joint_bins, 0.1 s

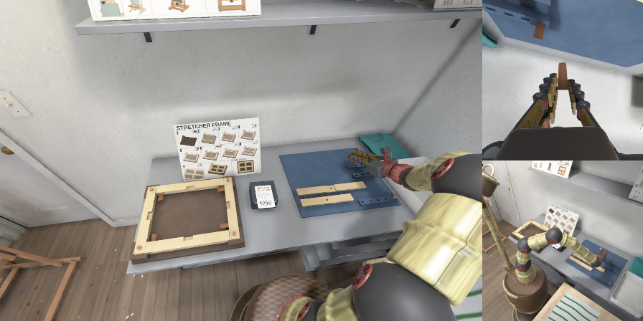R joints 47 14 40 83 90 49 37, 663 -364 961, 86 20 -48, -33 92 -21, 19. Torso joints 126. Base. Camera 55 186 1616, 66 0 -75, -1 -100 0

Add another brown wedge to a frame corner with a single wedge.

124 117 131 137 121 127 115 0 128 128 128 128
